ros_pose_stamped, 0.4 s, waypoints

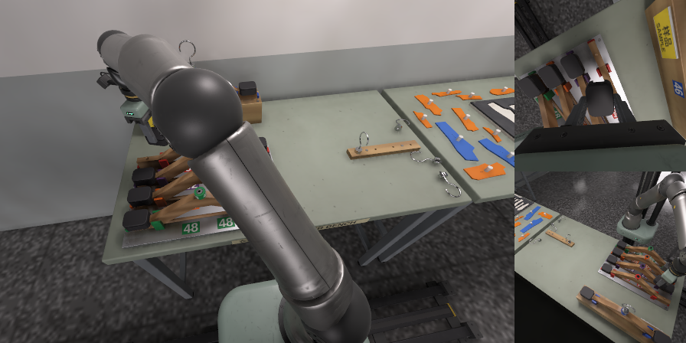R 539 341 181, -1 0 -100, 94 -34 0, 47. Base. Camera 6 138 626, 61 -10 -79, -16 -99 0
pose: {position: {x: 0.5393, y: 0.3414, z: 0.1807}, orientation: {x: 0.817, y: 0.576, z: -0.004, w: 0.000}}
gripper: {position: 0.0472}
base: {forward: 0.0000, left: 0.0000, turn_left: 0.000}

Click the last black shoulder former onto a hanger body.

pose: {position: {x: 0.5589, y: 0.4063, z: 0.1185}, orientation: {x: 0.725, y: 0.689, z: -0.003, w: -0.002}}
gripper: {position: 0.0372}
base: {forward: 0.0000, left: 0.0001, turn_left: 0.000}
